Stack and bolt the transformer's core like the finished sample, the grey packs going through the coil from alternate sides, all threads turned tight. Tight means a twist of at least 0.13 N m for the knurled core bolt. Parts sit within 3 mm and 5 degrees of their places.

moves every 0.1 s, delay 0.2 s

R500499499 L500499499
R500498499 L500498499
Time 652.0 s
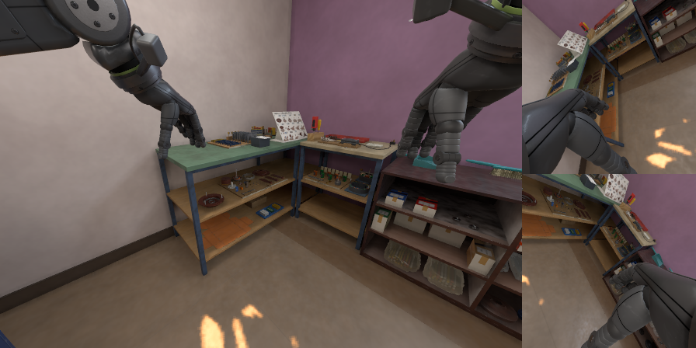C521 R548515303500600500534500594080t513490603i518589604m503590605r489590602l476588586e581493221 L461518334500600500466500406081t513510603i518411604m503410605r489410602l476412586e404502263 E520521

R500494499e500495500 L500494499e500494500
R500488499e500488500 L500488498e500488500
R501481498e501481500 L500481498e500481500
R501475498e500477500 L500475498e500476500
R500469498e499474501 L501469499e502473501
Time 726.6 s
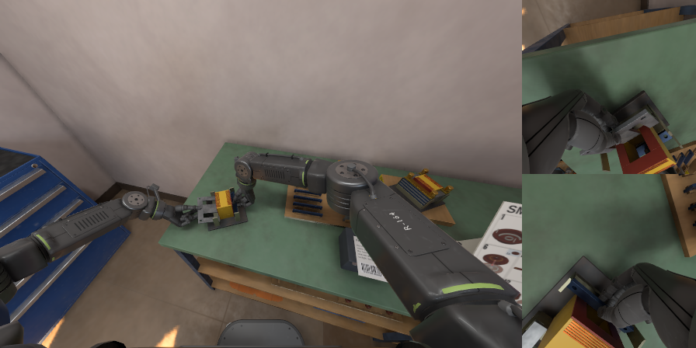C546 R474642349431570480568572516001t513533604i521546605m506546605r491536547l482535543e546572310 L440641340596504528502401510001t513468605i521456606m506454605r491464547l482465542e380582264 E500546

Rt502514495r500501500 L508499501
L509499501
L508499501
L508499500
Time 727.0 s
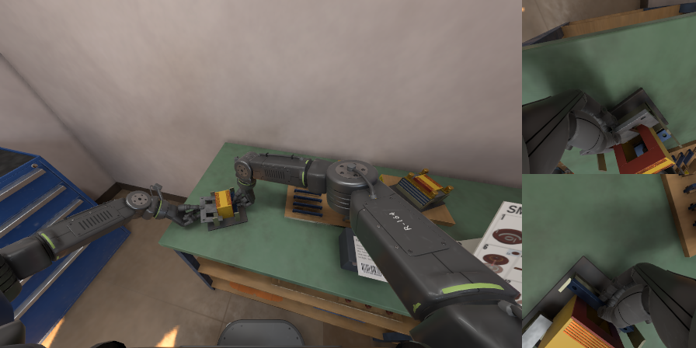C546 R474642349431570480568572516001t513533604i521546605m506546605r491536547l482535543e546572310 L443641341596504528502401510001t513468605i521456606m506454605r491464547l482465542e381582265 E500546

L508499500
L508499500
L508499501
L508499501
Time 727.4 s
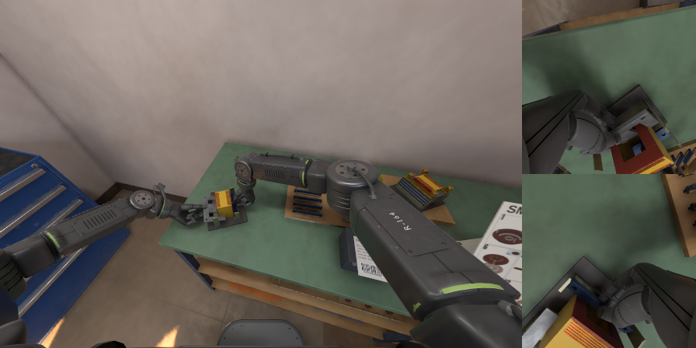C546 R474642349431570480568572516001t513533604i521546605m506546605r491536547l482535543e546572309 L445641342596504528502401510001t513468605i521456606m506454605r491464547l482465542e381583266 E500546

L508498501e503499506
L506498500
hold
L502499499
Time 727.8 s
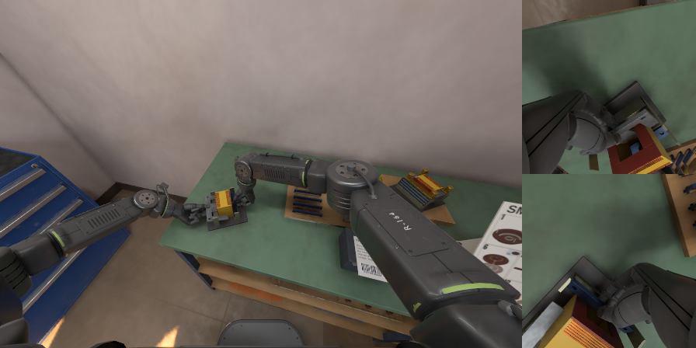C546 R474642349431570480568572516001t513533604i521546605m506546605r491536547l482535543e546572309 L448641342596504528502401510001t513468605i521456606m506454605r491464547l482465542e382583267 E500546

hold
hold
hold
Rt501508497i498495498m499495498 L501499498500500501500t503487496i498506498m499505498
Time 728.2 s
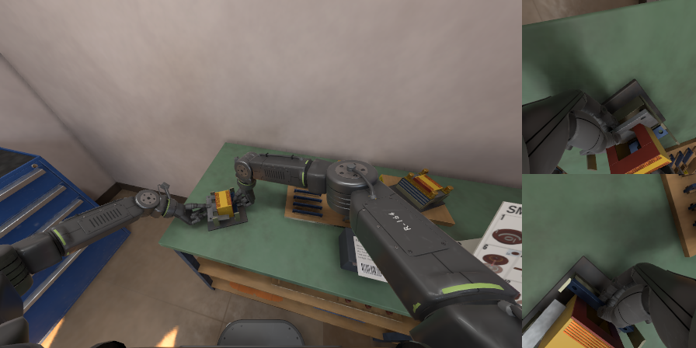C546 R474642349431570480568572516001t513533604i521546605m506546605r491536547l482535543e546572309 L449641343596504528502401510001t513468605i521456606m506454605r491464547l482465542e382583268 E500546

R502498499t500501500i500499500m500499500 L501500498500500504500t500498500i500501500m500501500
R503496499t500499500i500501500m500501500 L501500499499501508500t500501500i500499500m500499500
R503495499t500499500i500502500m500502500 L502500499499501510500t500501500i500498500m500498500
R503495499t500498500i500502500 L502499500500501511500t500502499i500496500m500498499
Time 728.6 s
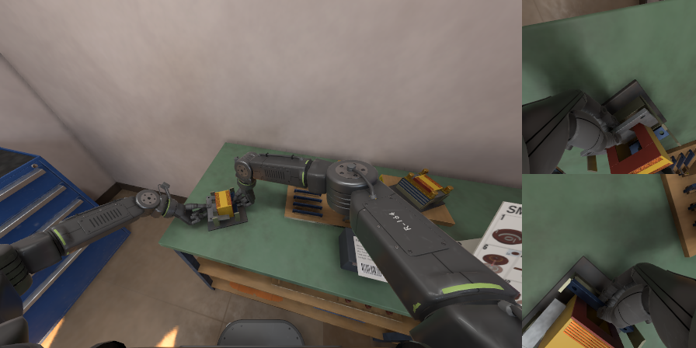C546 R474642349431570480568572516003t512531605i521547606m506547606r491536547l482535543e546572309 L449642342596507528504401510003t513469605i521455607m506453606r491464547l482465542e382583268 E500546

R503496500501499501500t500498500i500502500m500502500 L502500499500501511500t500502499i500498499m500497499
R504497500t500496500i500504500m500504500r500499502l500499502 L502500499500501510500t500505500i500491499m500495500r500501502l500501502
R505498500501500503500r500498503 L502501500499501510500t500504500i500491499r500502503
R505499500500500503500r500498506l501498504 L502501500499501510500t500502500i499494496r500502506l501502505
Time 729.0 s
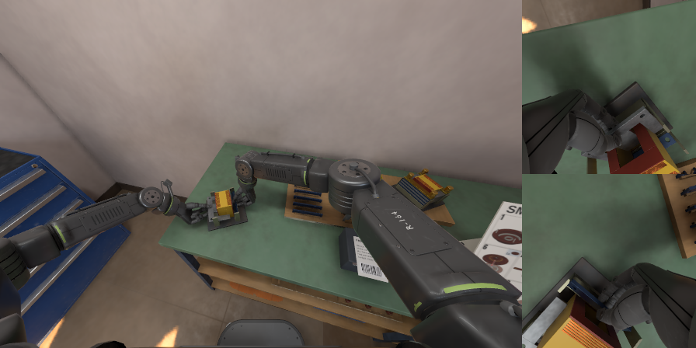C546 R475641349431569480567572517007t512529605i521549606m506549606r491536547l482535543e547571310 L449642343595519527517402511007t513471605i520453607m506450605r491464547l482465542e382580270 E500546

R505500501500500504500l500499503 L502500500500502511500i499494496m499500500l501501503
R505500501500500504500r500500503l500500503 L502501499500502511500i500499500
R505501501500500505500i499500500r500500502l500500501e508502499 L501501499500501511500i500501502r500500502l500500501
R506501501500500507500r500500502l500500501e510502500 L501501499500501510500i500504502l500500501
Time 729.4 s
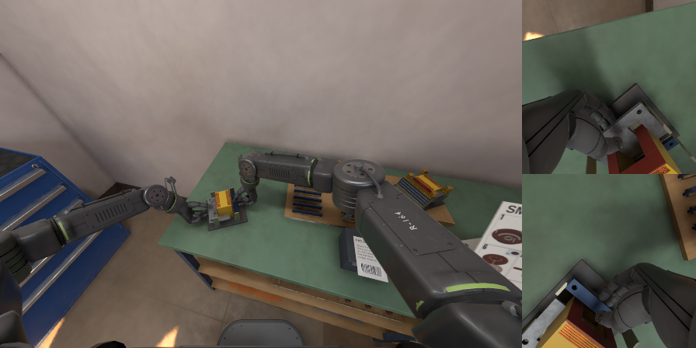C546 R476641350429567480565574517013t512527605i521552606m506553606r491534553l482533547e549572310 L449643343592530525528405511016t513474605i520444603m505447605r491466553l482467547e382578272 E500546

R505501501499500508500l500500501e511504498 L499501499500501508500r500500502l500500501
R505501500498500510500 L497500499500501506500l500500501
R505501500497500510500l501500501 L495500498l500500501
R505502500497500511500 L495499497l500500501
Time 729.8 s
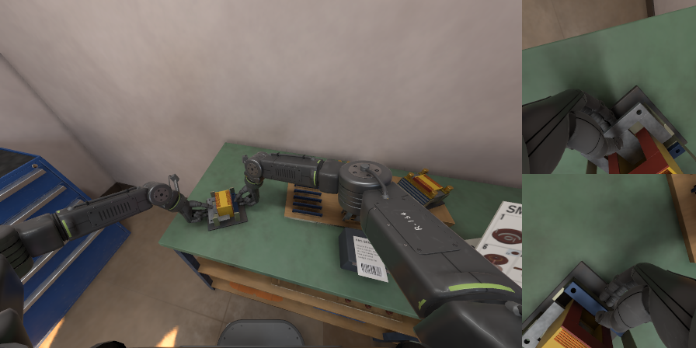C546 R477641351424561479559579517013t512527605i520552606m506553606r491534555l481534549e552572310 L449644343589540524539408510013t513474605i520447606m505449605r491466555l482467548e383577274 E500546

R505502500497500511500 L495499497m500497501l501500501
R504501500498500510500l500499501 L495498497m500499501
L495497497l501500501
L496495498m500501500
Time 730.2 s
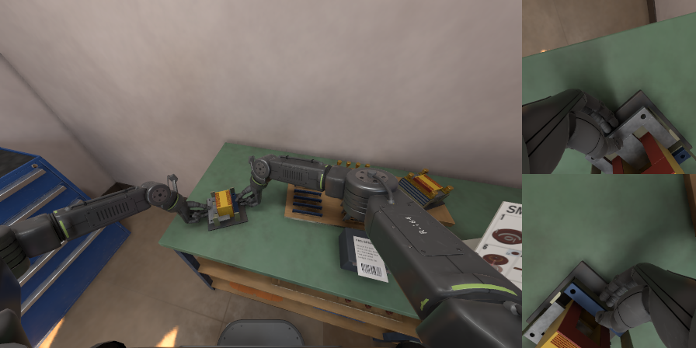C546 R478641351417550477549586514013t512527605i520552606m506553606r491534555l482534549e557576308 L447644342588542523541409511015t513474605i520448605m505447605r491466555l482467549e382576274 E500546

L498494498
L500493499
L500493499
L501493499
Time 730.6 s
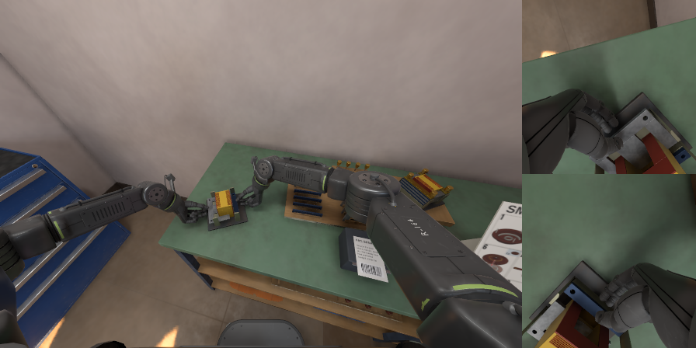C546 R478641351415547477545588513013t512527605i520552606m506553606r491534555l482533550e558578308 L445643342588542523541409510014t513474605i520448605m505447606r491466556l482467550e381575273 E500546

L503495500
L506497500
L508499500
L508499500
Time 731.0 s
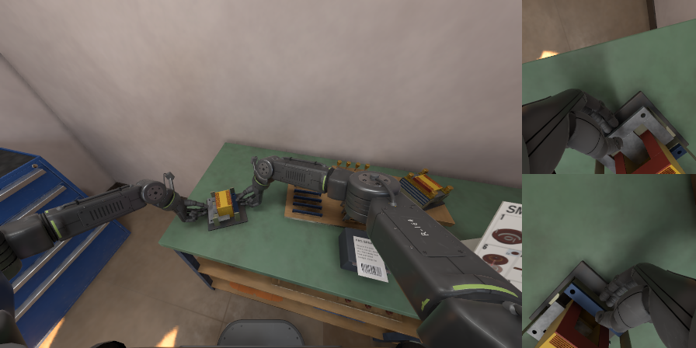C546 R478641351415547477545588513013t512527605i520552606m506553606r491534555l482533550e558578308 L445641342588542523541409510014t513474605i520448605m505447606r491466556l482467550e381574272 E500546

R499499498 L508499501
R497499497 L508499501
R495499497 L508499501
R495499497 L507499501m501500500
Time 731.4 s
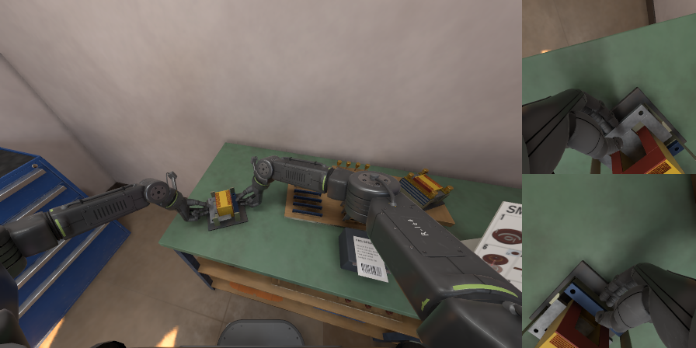C546 R478641351415547477545588513013t512527605i520552606m506553606r491534555l482533550e558578308 L447641342588542523541409510014t513474605i520448605m505447605r491466556l482467550e382575273 E500546

R496499498 L506499500
R498499498 L505499500
R499500498 L505499500
R499500498 Lm500500499
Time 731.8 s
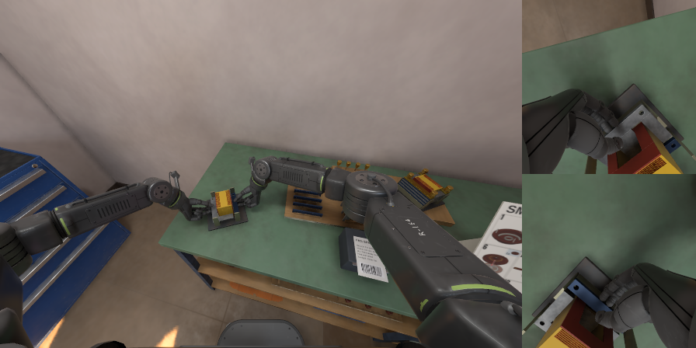C546 R476641351415547477545588513013t512527605i520552606m506553606r491534555l482533550e557578308 L449641343588542523541409510014t513474605i520448605m506447606r491466556l482467550e383575275 E500546

hold
Rm499500500
Lm499500500
hold
Ri501500500
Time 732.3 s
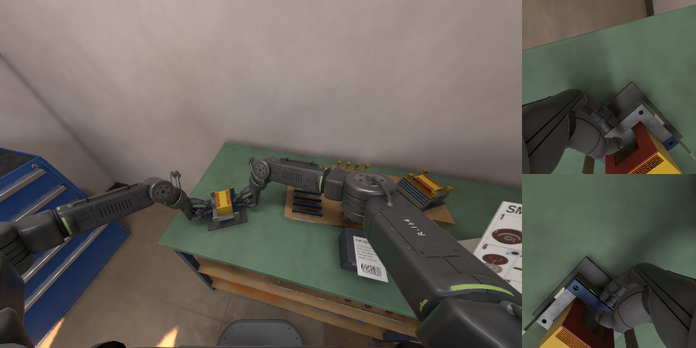C546 R475642350415547477545588513013t512527605i520552606m505553606r491534555l482533550e556578308 L450641343588542523541409510014t513474605i520447606m506447605r491466556l482467550e383576275 E500546

hold
R506497500 L496498497
R513495502 L489496496500500501500
R522487505500500498500 L480489494499500503500e492488493
R528479506501500494500 L476480493498500507500
R534470508504498489500i499500500 L477470493499502511500
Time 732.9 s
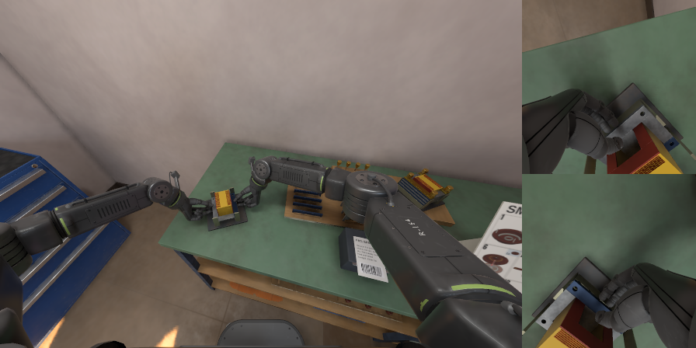C546 R477641351415547477545588513013t512527605i521553606m505553606r491534555l482533550e557578308 L449641343588542523541409510014t513474605i520447605m505447605r491466556l482467550e383575274 E500546

R540467509507495486500 L481464494500505514500
R548470511510491486500e523469503 L490466498503510514500
R554476513512487487500e527472499 L500472501506515512500
R558481513512484488500e529476496 L509479503508518510500
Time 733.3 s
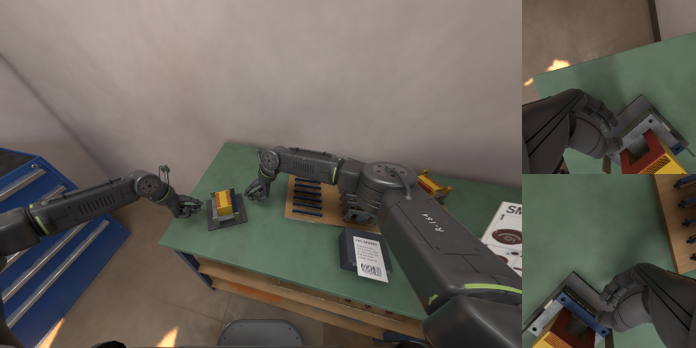C546 R487633354420556478554583517013t512527605i520553606m505553606r491534555l482533550e564571309 L441633341583551521550414511014t513474605i520447605m505447605r491466556l482467550e379569271 E500546

R560482514513483488500e531479493 L514482504509519509500
R562481513512483488500e530479492 L518484504510520509500
R562478513513483488500 L520486503510520509500
R562477513512483488500 L523488503509520509500
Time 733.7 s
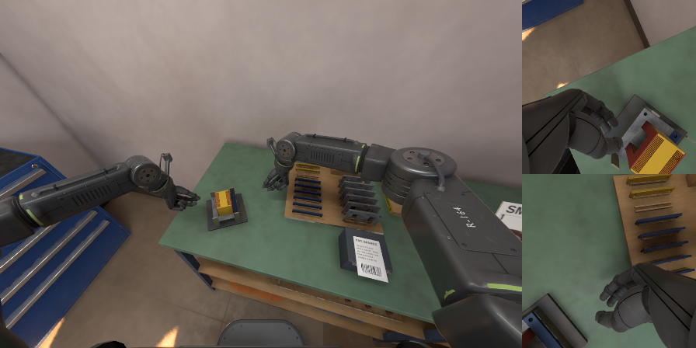C546 R504627358432569475560572534013t512527605i520553606m505553606r491534555l482533550e574562308 L441626341579560512560420496014t513474605i520447605m505447605r491466556l482467550e379566273 E500546

R562477512513482489500 L526490503509519508500
R563478512512483489500 L530491504509519508500
R563479512512483488500 L533492504509519508500
R563481512512483488500e528486481 L537494504509519509500
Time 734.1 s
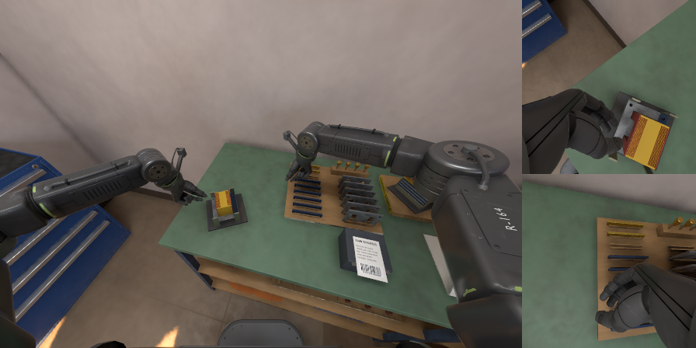C546 R525621362448581474560557556013t512527605i520553606m505553606r491534555l482533550e585555304 L447622342574567501565429473014t513474605i520447605m505447605r491466556l482467550e382565278 E500546

R562484511512483488500 L539496504509519509500e523501527
R562487511513483488500 L542499505509520509500e526498529
R561490510513483488500 L545500504509520508500e531494531
R559496509512483488500 L549502505509520508500e534491532
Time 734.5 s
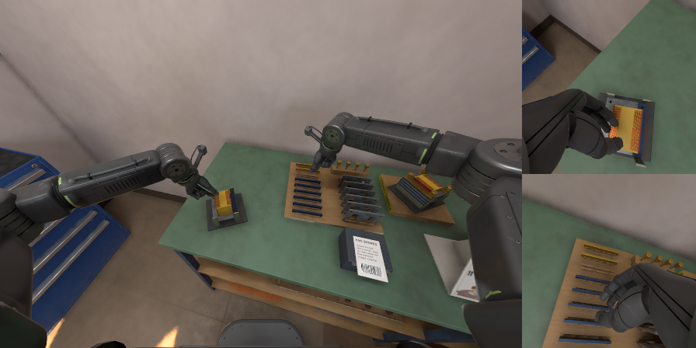C546 R549613367466592478552538577013t512527605i520553606m505553606r491534555l482533550e596550297 L460619344565575492562441449014t513474605i520447605m505447605r491466556l482467550e388565286 E500546

R555499509511484489500 L552503504509519508500e538492532
R548504507510486490500 L554505504509519509500
R540506506509488491500 L556506504509519509500
R530506504507491493500 L558507504509520509500
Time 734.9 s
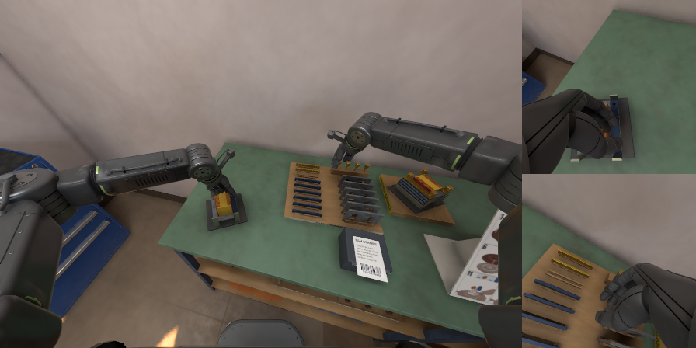C546 R570612371483598486539519590013t512527605i520553606m505553606r491534555l482533550e604549290 L475620346555583486553453430014t513474605i520447605m505447605r491466556l482467550e399563296 E500546

R521505503505494495500 L559508505509520508500
R512503501504496497500 L558508504509520508500e555502521
L558508504509519508500
L556507503509519509500
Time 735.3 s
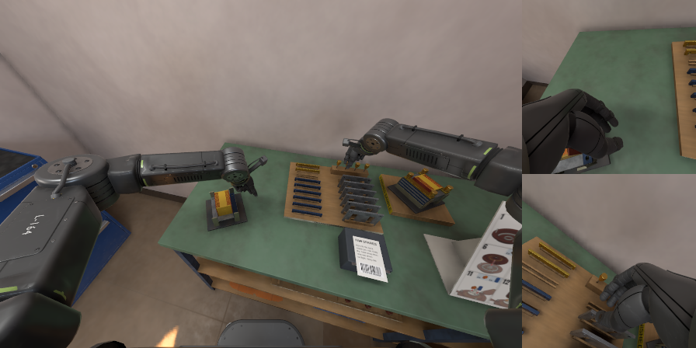C546 R582614374493600493529508595013t512527605i520553606m505553606r491534555l482533550e608551285 L494623347542589483540465415014t513474605i520447605m505447605r491466556l482467550e415564306 E500546

L554507503509519509500
L550506503509519509500
L547504503509519509500e550498503
L541502502509518509500
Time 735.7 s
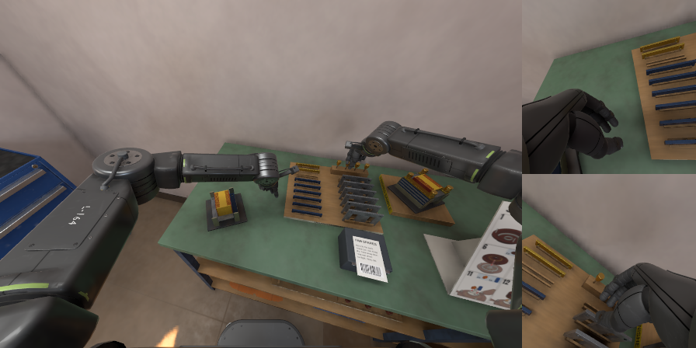C546 R583614374494600495527506596013t512527605i520553606m505553606r491534555l482533550e608551285 L511626349530594484524476406014t513474605i520447605m505447605r491466556l482467550e434564311 E500546

L536500502509517509500
L528499501508515508500e531507497
L521497501507513507500e523513496
L514497500505509505500e515514496
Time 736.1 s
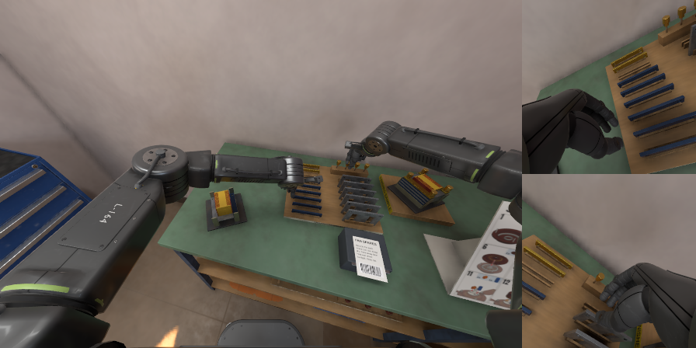C546 R583614374494600495527506596013t512527605i520553606m505553606r491534555l482533550e608551285 L528628350514598489502489401014t513474605i520447605m505447605r491466556l482467550e450564311 E500546

L509498499504507503500e510511497
L504499499e506508498
hold
L500499499
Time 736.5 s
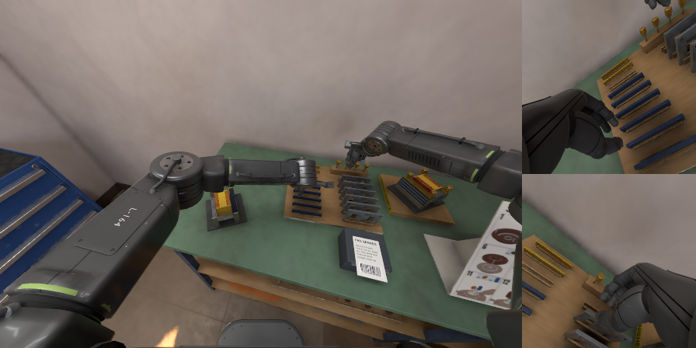C546 R583614374494600495527506596013t512527605i520553606m505553606r491534555l482533550e608551285 L534627351506600494490495401014t513474605i520447605m505447605r491466556l482467550e456567310 E500546

hold
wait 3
R498499499 L497499499
R497499499
L497499499
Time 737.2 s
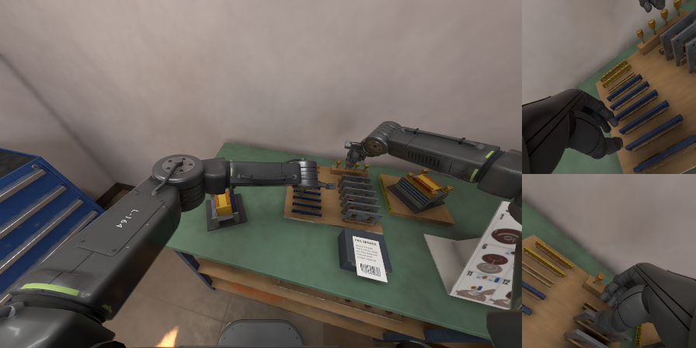C546 R583615374494600495527506596013t512527605i520553606m505553606r491534555l482533550e608551285 L534627351506600495489496401014t513474605i520447605m505447605r491466556l482467550e456568310 E500546

hold
hold
hold
B499496500
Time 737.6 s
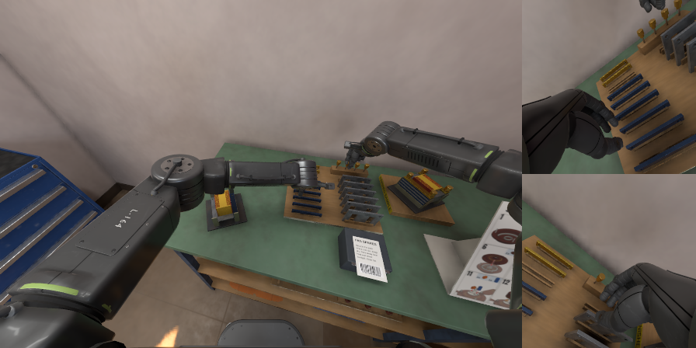C546 R583615374494600495527506596013t512527605i520553606m505553606r491534555l482533550e608551285 L534627351506600495489496401014t513474605i520447605m505447605r491466556l482467550e456568310 E500546

B497488501
L500500498 B495480502
B496482501
hold
hold
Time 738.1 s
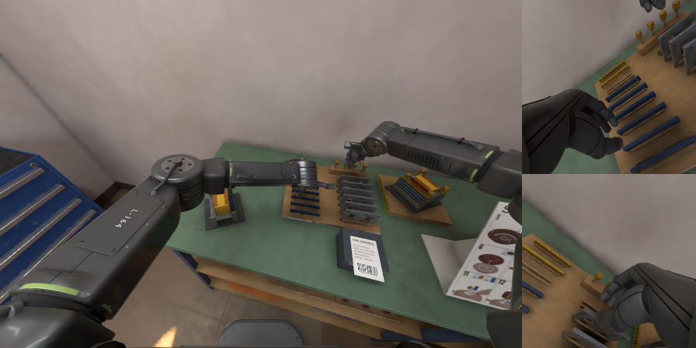C546 R583614374494600495527506596013t512527605i520553606m505553606r491534555l482533550e611551284 L535627351506600495489496401014t513474605i520447605m505447605r491466556l482467550e458568309 E500546

hold
hold
hold
hold
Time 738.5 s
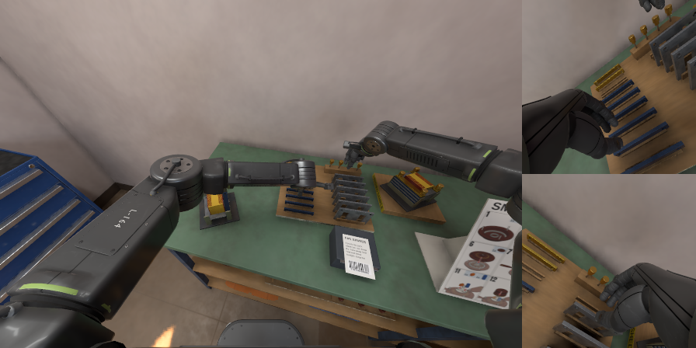C546 R582615374494600495527506596013t512527605i520553606m505553606r491534555l482533550e606551286 L533628351505600495489496401014t513474605i520447605m505447605r491466556l482467550e453568310 E500546

hold
L499499499
R496498499
hold
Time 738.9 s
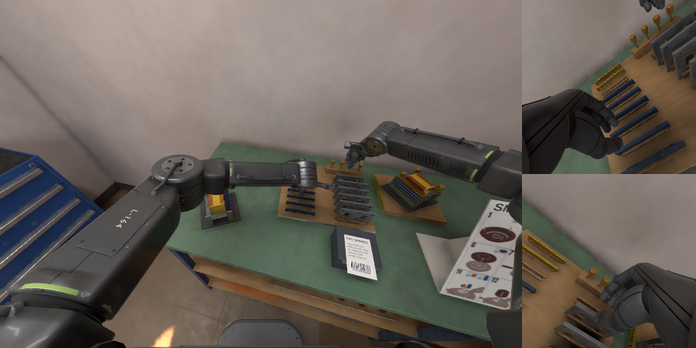C546 R583615374494600495527506596013t512527605i520553606m505553606r491534555l482533550e607551285 L534627351505600495489496401014t513474605i520447605m505447605r491466556l482467550e455568310 E500546

hold
hold
L502505498501501501500e505508498
L504513498502503502500e507517495
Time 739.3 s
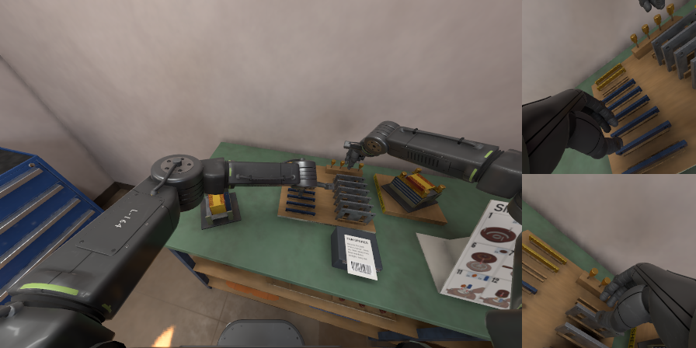C546 R583614374494600495527506596013t512527605i520553606m505553606r491534555l482533550e608551285 L534627351506600495489496401014t513474605i520447605m505447605r491466556l482467550e456568310 E500546

L507522498503505503500e511528491
L509528498504507503500e513531489
L508530498504506503500e513531488
L506529498503505502500e511528488
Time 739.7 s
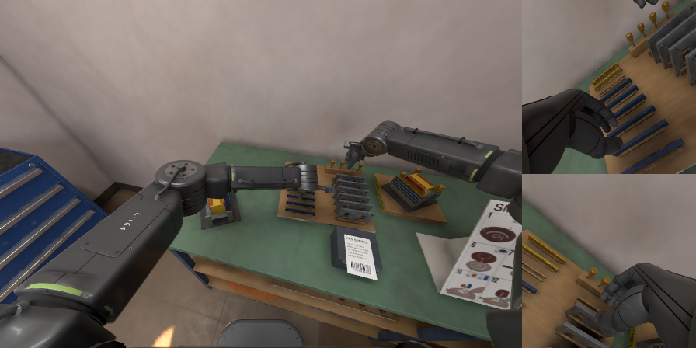C546 R583614374494600495527506596013t512527605i520553606m505553606r491534555l482533550e608551285 L535630351504600496487497401014t513474605i520447605m505447605r491466556l482467550e457573309 E500546

L503524498502503501500
L501519498
L499515498
L499512499
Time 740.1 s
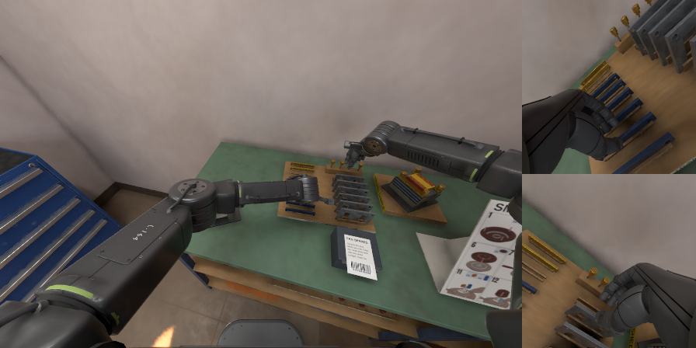C546 R582614374494600495527506596013t512527605i520553606m505553606r491534555l482533550e608551285 L538641351500600500480500402014t513474605i520447605m505447605r491466556l482467550e460582305 E500546

hold
L499503499
hold
hold
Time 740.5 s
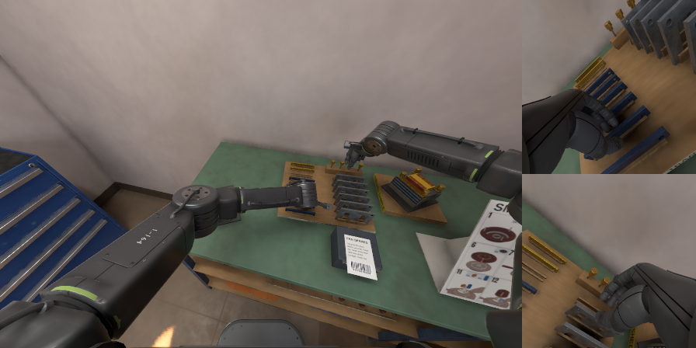C546 R582614374494600495527506596013t512527605i520553606m505553606r491534555l482533550e608551285 L538646351501600500479501402014t513474605i520447605m505447605r491466556l482467550e462585304 E500546

hold
R504501499501499499500 Lt500494500i500506500m500504501
R509503499502498498500
R516506499503496497500 Lt500494500i500506500m500505500
R519507499503495496500 Lt500494500i500506500m500506500
